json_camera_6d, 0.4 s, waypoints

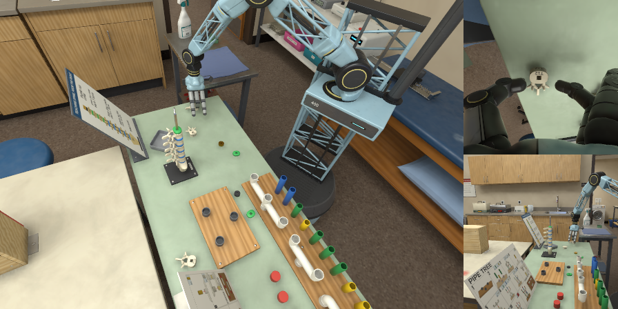R -208 -301 1357, -7 68 73, 26 72 -64, 52, tips 0 -38 160, 30 122 159, 0 37 163, -30 124 157. Base. Camera 934, 8 -62 -78
{"arm": {"position": [-0.208, -0.301, 1.357], "rotation": [0.963, -0.148, 0.224, 0.260, 0.721, -0.642], "gripper": 0.052, "thumb": [0.000, -0.038, 0.160], "index": [0.030, 0.122, 0.159], "middle": [0.000, 0.037, 0.163], "ring": [-0.030, 0.124, 0.157]}, "base": [0.000, 0.000, 0.000]}

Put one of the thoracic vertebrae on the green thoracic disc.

{"arm": {"position": [-0.210, -0.280, 1.383], "rotation": [0.963, -0.145, 0.225, 0.259, 0.722, -0.642], "gripper": 0.052, "thumb": [0.000, -0.039, 0.161], "index": [0.030, 0.126, 0.156], "middle": [0.000, 0.037, 0.164], "ring": [-0.030, 0.124, 0.157]}, "base": [0.000, 0.000, 0.000]}
